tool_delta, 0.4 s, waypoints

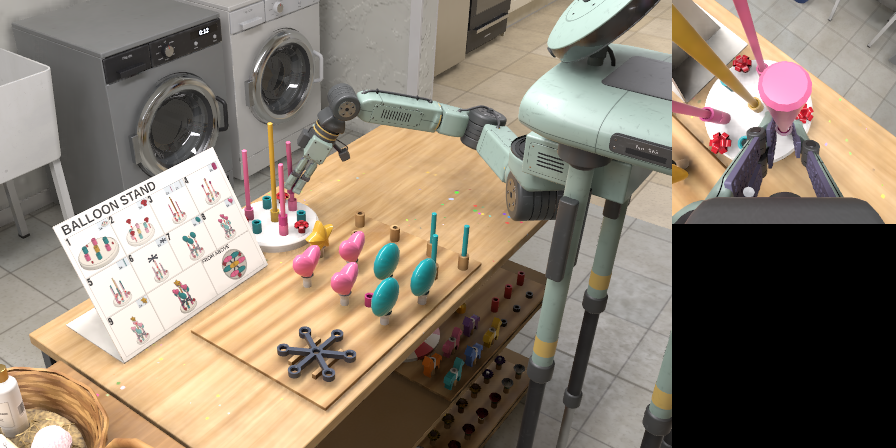R -109 963 1695, -50 86 -2, -3 0 100, 19. Base. Camera 1068, 0 54 84, 100 1 0

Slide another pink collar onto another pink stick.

R488500519500500500481
